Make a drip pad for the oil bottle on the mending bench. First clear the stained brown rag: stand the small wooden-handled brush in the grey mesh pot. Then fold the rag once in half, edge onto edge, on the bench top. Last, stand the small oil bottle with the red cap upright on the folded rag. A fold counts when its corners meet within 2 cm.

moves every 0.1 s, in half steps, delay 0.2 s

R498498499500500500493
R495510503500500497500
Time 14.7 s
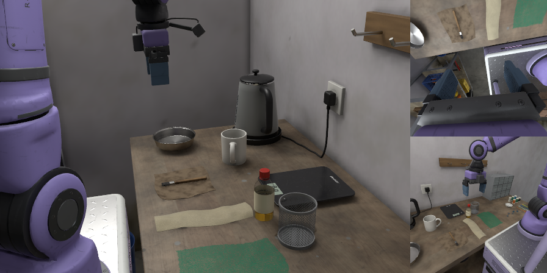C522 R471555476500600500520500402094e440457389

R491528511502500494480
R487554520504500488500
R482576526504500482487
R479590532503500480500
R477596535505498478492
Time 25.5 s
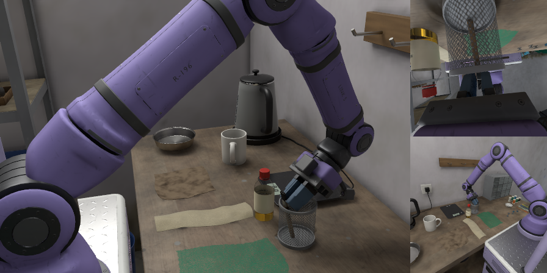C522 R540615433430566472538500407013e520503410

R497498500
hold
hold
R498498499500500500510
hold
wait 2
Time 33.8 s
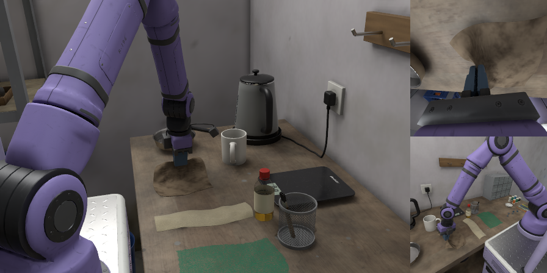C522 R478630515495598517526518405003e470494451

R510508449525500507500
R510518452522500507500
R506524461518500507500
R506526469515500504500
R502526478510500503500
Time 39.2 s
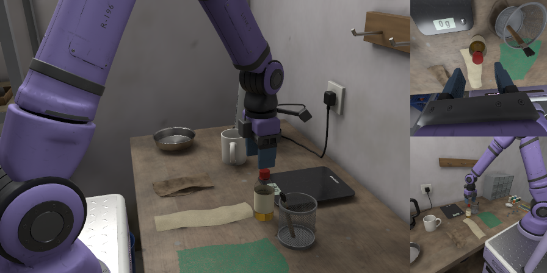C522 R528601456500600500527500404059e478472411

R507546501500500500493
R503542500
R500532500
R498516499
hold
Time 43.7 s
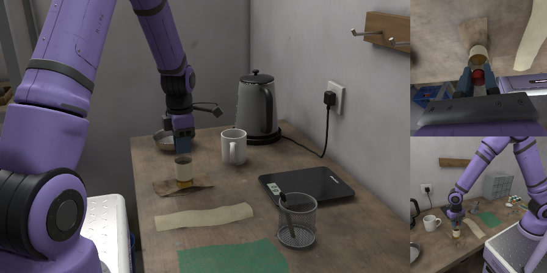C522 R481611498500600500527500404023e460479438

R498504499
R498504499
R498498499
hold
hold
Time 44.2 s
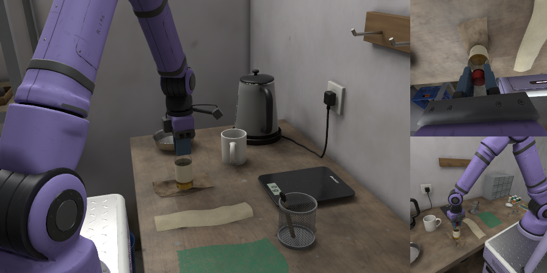C522 R481613498500600500527500404023e460480439

hold
hold
hold
R498498499501498498527
hold
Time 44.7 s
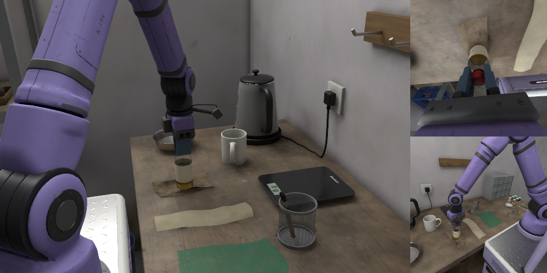C522 R481612498500600500527500404023e460480439

hold
hold
R497492498500500500503
R497478498
R496460499502500501507
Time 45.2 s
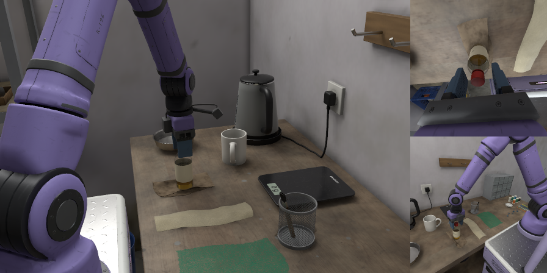C522 R481612498500600500528500404053e460480439

R494444498
R488432496500500500514
R473428492
R460432486500500500514
R453436485
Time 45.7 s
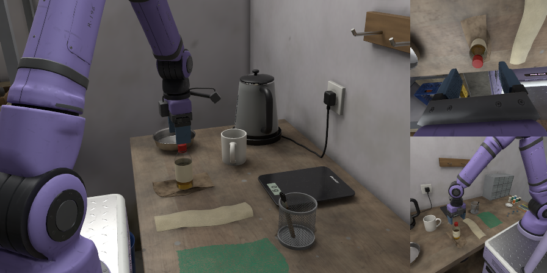C522 R479599497500600501528501404074e457474431

R457448486500500500506
R467462489
R479476494
R491488498
hold
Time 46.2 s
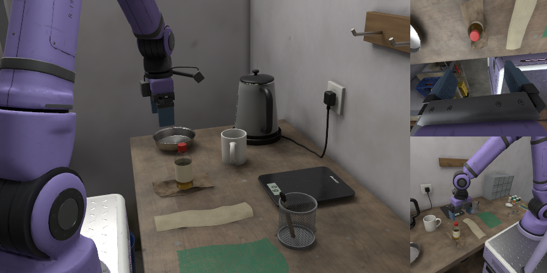C522 R469586494500600501528501404094e450467420

hold
hold
hold
hold
hold
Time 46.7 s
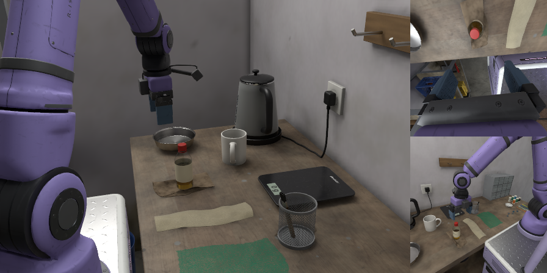C522 R469585494500600501528501404094e449467419

hold
hold
hold
hold
hold
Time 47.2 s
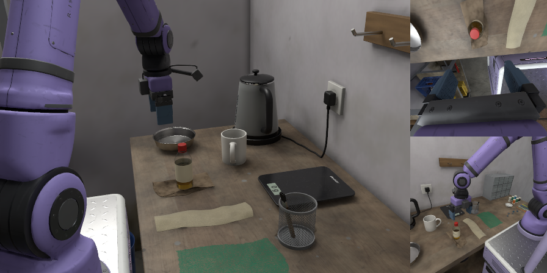C522 R469585494500600501528501404094e449467419

done
